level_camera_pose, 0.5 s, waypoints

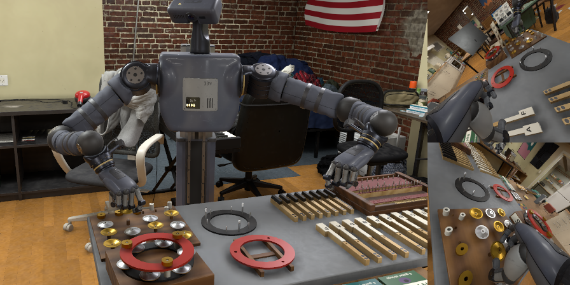R -229 535 1152, 5 100 1, 86 -4 -51, 22, tips 17 21 106, 17 72 108, 7 44 65, -10 42 58, -21 41 52. L 358 445 1134, -10 99 -3, 85 10 51, 32, tips 16 -14 108, 16 -79 109, 6 -44 74, -10 -41 66, -21 -39 60. Base. Camera 584, 1 27 96, 100 -3 0
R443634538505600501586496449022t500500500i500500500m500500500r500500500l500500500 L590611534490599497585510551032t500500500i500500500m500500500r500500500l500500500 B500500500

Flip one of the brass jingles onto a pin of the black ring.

R455608532546589503582459461007t500503499i501496498l500499501 L560602531445583493582555517032i499500500m500500501r500500501
